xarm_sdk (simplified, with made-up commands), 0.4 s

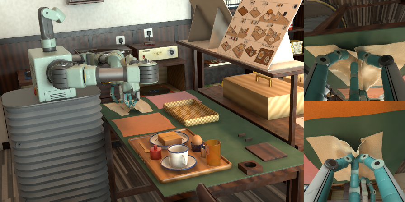R 400 -17 44, 5 26 -97, -77 62 13, 0, tips 0 -7 148, 7 6 148, -3 3 147. L 395 156 18, -3 -25 -97, 92 36 -13, 22, tips 0 18 147, 17 -11 147, -15 -9 147. Base. Camera -201 -2000 702, 32 90 -30, 93 -36 -6
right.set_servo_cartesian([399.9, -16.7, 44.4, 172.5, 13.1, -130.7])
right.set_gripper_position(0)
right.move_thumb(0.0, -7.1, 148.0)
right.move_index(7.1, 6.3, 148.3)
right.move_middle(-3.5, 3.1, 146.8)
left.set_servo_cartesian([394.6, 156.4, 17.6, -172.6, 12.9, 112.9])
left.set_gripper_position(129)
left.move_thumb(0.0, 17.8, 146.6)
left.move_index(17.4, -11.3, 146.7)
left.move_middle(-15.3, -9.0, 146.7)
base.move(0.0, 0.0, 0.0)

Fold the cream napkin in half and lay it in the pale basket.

right.set_servo_cartesian([400.4, -16.6, 44.2, 172.5, 13.1, -130.7])
right.move_thumb(0.0, 2.1, 143.5)
right.move_index(-3.3, -1.9, 141.9)
right.move_middle(4.8, -2.8, 141.5)
left.set_servo_cartesian([389.4, 159.9, 13.0, -172.3, 13.0, 112.9])
left.set_gripper_position(51)
left.move_thumb(0.0, 18.9, 147.3)
left.move_index(16.2, -9.3, 146.8)
left.move_middle(-16.3, -9.7, 147.2)
base.move(-0.1, 0.0, 0.0)
